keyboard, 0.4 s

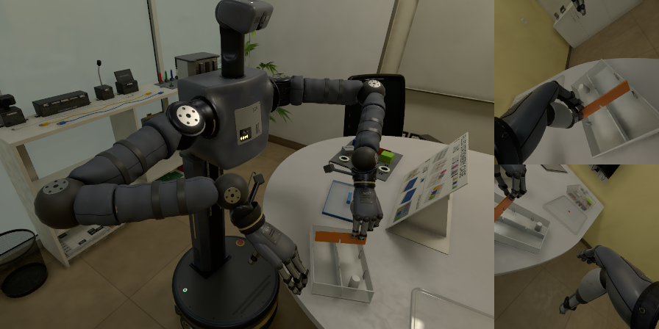R 76 531 417, 0 100 0, 90 0 -43, 96, tips 15 -12 123, 21 106 124, 4 106 125, -13 107 122, -28 104 102. L 336 601 607, 6 100 -8, 16 7 98, 0, tips 14 -40 125, 23 -54 125, 6 -54 125, -10 -43 56, -22 -42 51. Base. Camera 705, 1 52 85, 100 -2 0

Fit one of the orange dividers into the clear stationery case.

L> a3 f10 i1 e1
